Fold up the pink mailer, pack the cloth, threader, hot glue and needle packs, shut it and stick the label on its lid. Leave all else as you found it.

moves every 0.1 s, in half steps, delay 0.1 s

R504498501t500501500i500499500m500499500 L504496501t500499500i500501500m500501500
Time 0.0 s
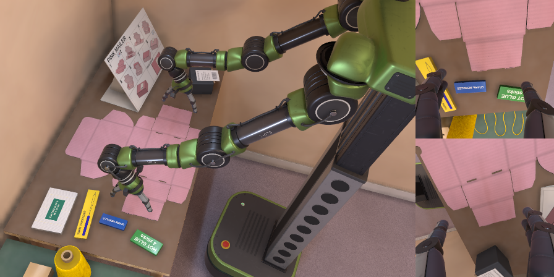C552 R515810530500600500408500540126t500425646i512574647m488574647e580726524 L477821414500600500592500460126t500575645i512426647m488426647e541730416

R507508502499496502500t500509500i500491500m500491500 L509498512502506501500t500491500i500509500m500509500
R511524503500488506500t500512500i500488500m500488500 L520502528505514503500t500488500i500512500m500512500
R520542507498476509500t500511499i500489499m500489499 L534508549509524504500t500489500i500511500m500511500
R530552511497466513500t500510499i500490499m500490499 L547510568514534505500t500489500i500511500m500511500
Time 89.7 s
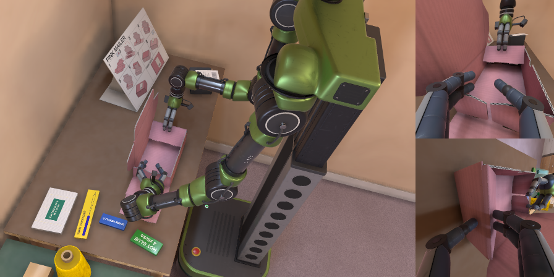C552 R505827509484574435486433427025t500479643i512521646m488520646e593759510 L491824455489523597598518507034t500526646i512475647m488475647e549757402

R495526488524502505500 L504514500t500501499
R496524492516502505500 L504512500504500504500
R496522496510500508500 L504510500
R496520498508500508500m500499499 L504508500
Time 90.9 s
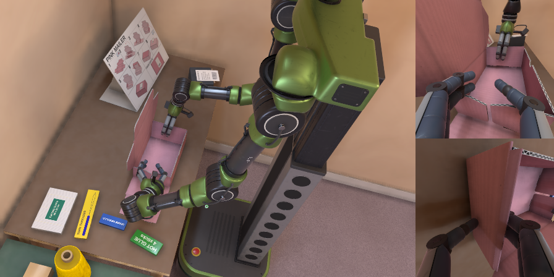C552 R503834509475584452491449414022t500481643i512521646m488519646e599758510 L491824455488522597598519507034t500526646i512475647m488476647e550757402

R501516512i500488496m500491497 Lm500499500
R501514512t500503500i500487496m500490497 L504504502t500501500
R500512510t500502500i500486496m500489497
R502510508t500504499i500486496m500488496
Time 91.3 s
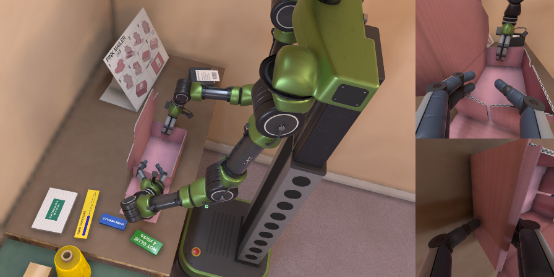C552 R503836510472584453493449414017t500485642i512519646m488518646e599758510 L491824455488522597598519507034t500526646i512475647m488476647e550757402

Ri500485496m500488496
Rt500504499m500488496
Rt500504499m500488496
Rt500506499i500484495m500486496 Lt500501500
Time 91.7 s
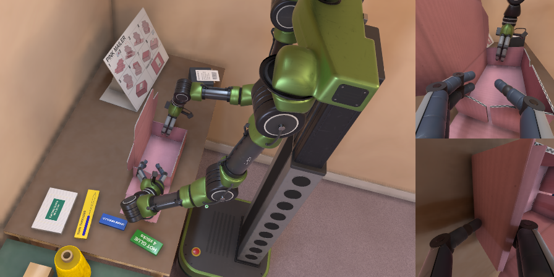C552 R503836510472584453493449414012t500487641i512516646m488516645e599758510 L491824455488522597598519507034t500526646i512475647m488475647e550757402

Rt500507498i500484494m500485495 Lt500501500
Rt500508497i500483494m500485495 Lt500501500
R502508504t500509497i500483494m500485495 Lt500501500
R502512504t500509496m500485494 Lt500501500
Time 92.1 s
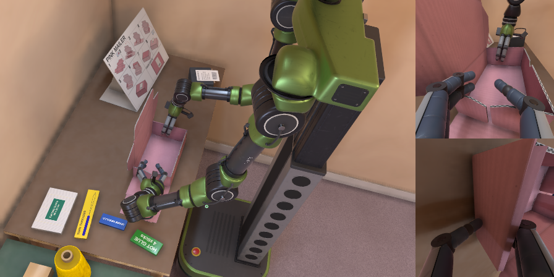C552 R503836511472584453493449414009t500488642i512514645m488514645e599758510 L491824455488522597598519507034t500526645i512475647m488475647e550757402

R502518504t500510496i500483493m500485494 Lt500500501
R502524504
R502528504t500508497
R502534504t500508497i500486495m500487495 Lt500501500
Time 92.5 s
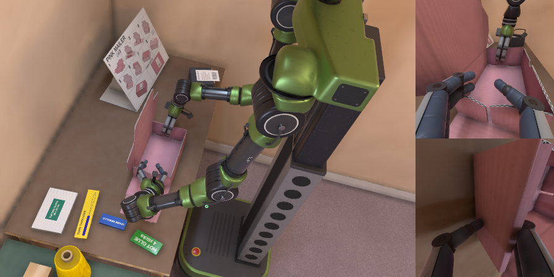C552 R503837511472584453493450414005t500491640i512512645m488512645e599758510 L492824455488522597598519507033t500525646i512475647m488475647e550757402

R502538502
R504540502498500500500 Lt500501499
R504542502
R504542500t500504500i500485496m500487495
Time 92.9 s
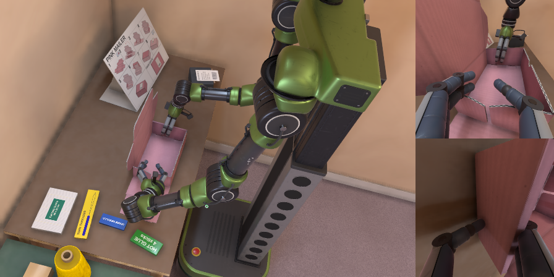C552 R503838511472584455492451413004t500493638i512515645m488513645e598758510 L492824455488521597598520507033t500525646i512475647m488475647e550757402

R504542500 Lt500502500
Lt500503500
hold
hold
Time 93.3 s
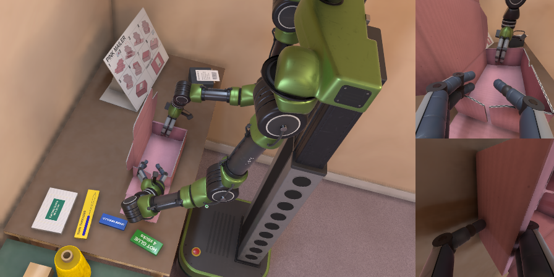C552 R503839511471585455491451413004t500494638i512516645m488514646e598758510 L492823455488521597598520507032t500524645i512475647m488475647e550757402

L496502504500500500500t500503501
hold
Lt500503501
hold
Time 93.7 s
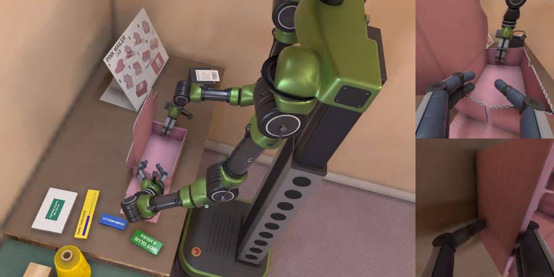C552 R503839511472585456491452413004t500494638i512516645m488514646e598758510 L492823455488521597598520507034t500526646i512475647m488475647e549757402

L496502504500500500500t500502500
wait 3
Lt500500499
R506532498t500501501i500490498m500492498 Lt500508500i500492500m500492500
R508514494494500500500t500501500i500499500m500499500 Lt500512500i500490500m500490500
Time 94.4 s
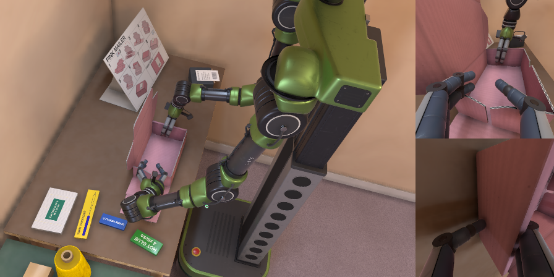C552 R503839511472585455491451413004t500494638i512516645m488514646e598758510 L491823455488522597598519507035t500527645i512475647m488475647e549757402

R509502490498500498500t500499500i500501500m500501500 Lt500513500
R507494488502502496500t500497501i500501500m500502500 Lt500509499
R507490484512502491500t500496501i500502500m500503500 L504496502t500506499
R503488482521504485500t500490503i500507500m500510500 L510484498500500504500t500502500
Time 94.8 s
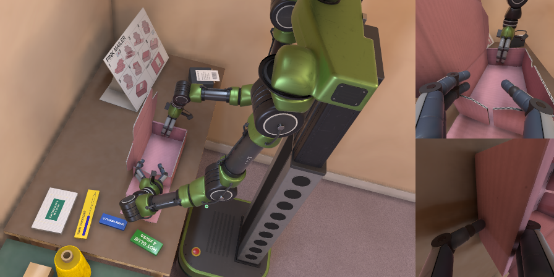C552 R503839511473585456490451413008t500492638i512519645m488516646e599759510 L490824455489522597598519507056t500539645i512466647m488466647e549757402

R501490480531504480500t500475506i500515501m500517500 L512470497
R499496482535506476500t500470506i500512501 L508454498t500497501
R499502484539506474500t500482504i500508501 L502454500500500506500t500495501
R497506484539504472500t500494501m500504500 L496470502497502512500t500495500
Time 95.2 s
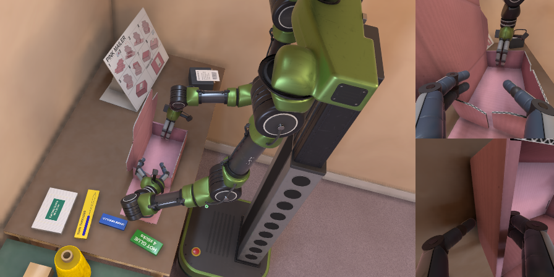C552 R503837508480593469484465408043t500470644i512531646m488530646e595759511 L492820455488522597598520507059t500541645i512465647m488465647e554758402

R497506484539502472500i500502500 L492490500491504520500
R499508484537502474500t500501500 L488502495487508531500
R501510484533502478500i500501500 L485502485484512537500
R501510486527502487500 L485500475482518539500
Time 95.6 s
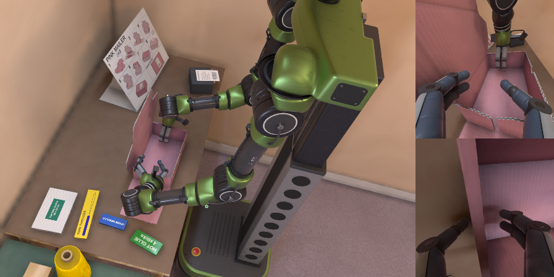C552 R503839506494599489478488403053t500464645i512534646m488534646e585759510 L490816455488525596596529504054t500536645i512465647m488465647e557758403

R499512488520500491500 L486496467480522539500
R502514494 L488496461478524537500
R500516498 L490496456476526535500
R502518500502500500500 L492500454476526533500
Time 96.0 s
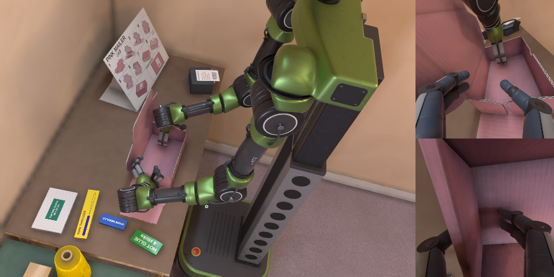C552 R503840505501600502477502403053t500464645i512534646m488534646e578758508 L488816451491531595588546493054t500536645i512465647m488465647e557758402

R502518500t500500501 L494506454476528533500
R502522502i500501501m500502501 L494512454476528531500
R502522502 L494516454473530529500
Ri500503502m500503502 L494518454473530527500
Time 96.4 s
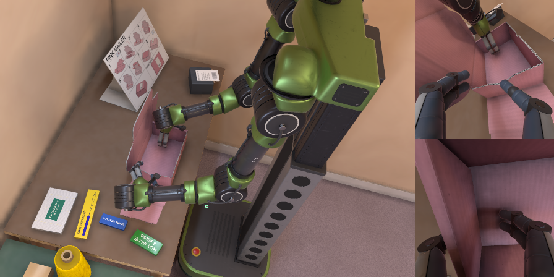C552 R503841504500600502478502403052t500464645i512533645m488532645e577758507 L487817443498542591576560474054t500536645i512465647m488465647e557758402

Rm500504503 L494520456473532527500
Ri500504503m500505503 L494522456473532527500
Ri500505503m500506503 L494522456473532527500
L494520454473532527500
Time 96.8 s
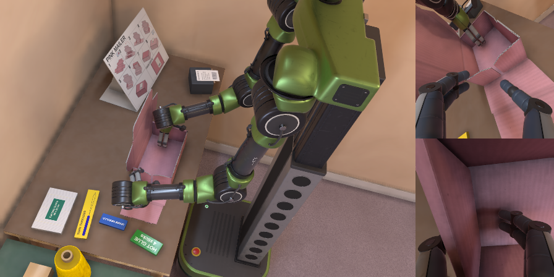C552 R503841504500600501478501402051t500464646i512532645m488531645e578758507 L486821435506556583557566451054t500536645i512465647m488465647e556758402

Ri500506503m500507503 L494522454473534525500
Ri500507503m500508503 L494520454473534525500
L492522454473534525500
Ri500507503m500509503 L492522454473532525500
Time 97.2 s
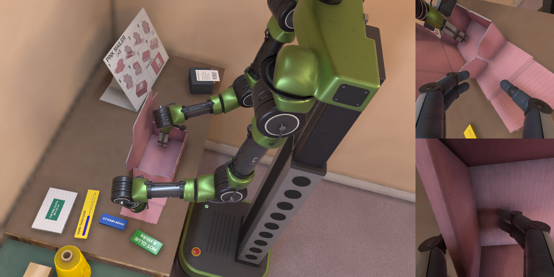C552 R503841504500600501478501402051t500464646i512532646m488532646e578758508 L486824427511568572537564433054t500536645i512465647m488465647e557758402

Ri500508503m500509503 L492522456473532525500
Rm500510503 L494522456473532525500
Ri500509503 L494522460473534525500
Rm500511503 L494522464473534525500
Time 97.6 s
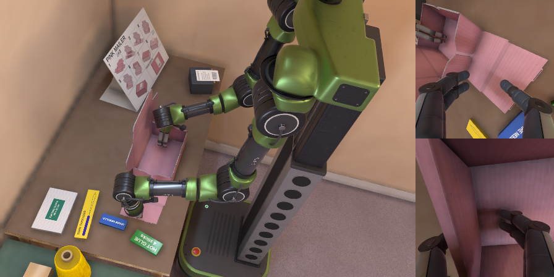C552 R503841504500600501478501402051t500464646i512533646m488532646e578758508 L485827420513578561517559421054t500536645i512465647m488465647e559758403

Ri500509503 L495520472473532525500
L497520480475530523500
Ri500510503m500512503 L497518488479526519500
Rm500512502 L498514494483522515500
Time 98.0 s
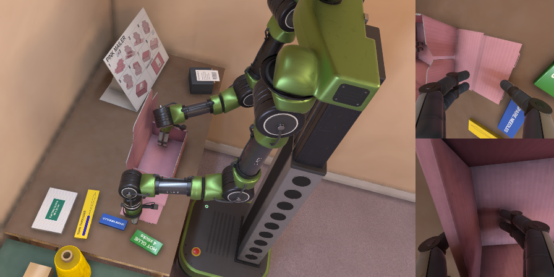C552 R503841504500600501478501402052t500464646i512533647m488533647e578758508 L484831414511588547495547412054t500536645i512465647m488465647e564759403

Ri500510502 L500510498489516511500
Rm500512502 L498506500
Ri500510502m500513502
Ri500511502
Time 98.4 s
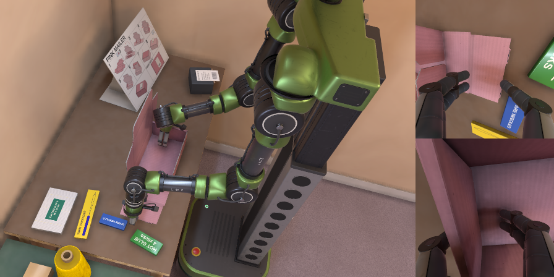C552 R503841504500600501478501403052t500464646i512533647m488533647e578758508 L484833413509593537480538410054t500536645i512465647m488465647e567759403

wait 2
Rm500514502
Rm500514502
Rm500514501 L500502500
Ri500511502
Rm500514501
Ri500511501m500514501
hold
Ri500512502
Rm500514502
L500508500
L500524500
